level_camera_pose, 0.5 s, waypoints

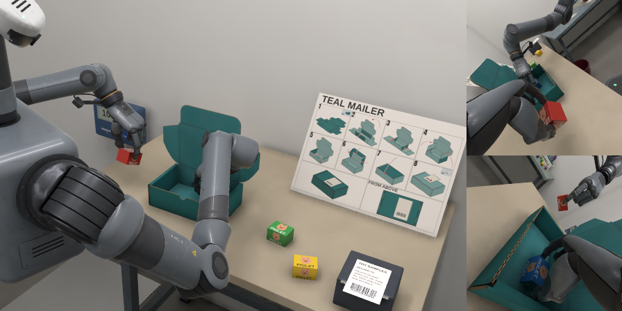R -20 759 1177, 14 95 27, -83 -3 55, 39, tips 17 8 123, 27 84 125, 6 45 70, -13 42 62. L -258 679 1255, 2 100 4, -88 0 48, 23, tips 17 -19 123, 26 -72 125, 6 -45 63, -14 -43 56. Base. Camera 801, 2 48 88, 100 -5 0
R495690544514595527417497555039t500500500i500500500m500500500r500500500 L435670564502600504412500548023t500500500i500500500m500500500r500500500 B500500500

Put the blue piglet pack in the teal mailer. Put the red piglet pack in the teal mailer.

R498670540513596524418497557047t500495500i500506500m500500503r500499505 L443670562506599511411501545007t502490498i499511498
